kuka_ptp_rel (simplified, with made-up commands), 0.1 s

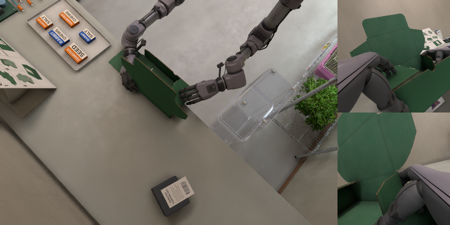R joints 16 -1 78 76 -46 -22, 608 -49 880, 18 89 -42, 93 0 38, 81, tips 24 -16 122, 23 79 125, 5 80 125, -14 87 122, -25 30 74. L joints -5 1 120 42 -53 -20, 508 143 928, 39 -48 -78, -81 24 -54, 76, tips 15 2 125, 24 -86 125, 5 -91 125, -15 -92 120, -35 -82 109. Torso joints 477. Base. Camera 975 252 1961, -31 -10 -95, -64 76 13

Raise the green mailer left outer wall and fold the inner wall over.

R: GRIP(82.2)
L: GRIP(80.1)
L: SET_index({index_x 0.5, index_y -4.4, index_z 0.0})
L: SET_middle({middle_x 0.0, middle_y -4.1, middle_z 0.0})
L: SET_ring({ring_x -0.2, ring_y -3.9, ring_z -0.3})
L: SET_little({little_x -0.8, little_y -6.0, little_z -1.0})
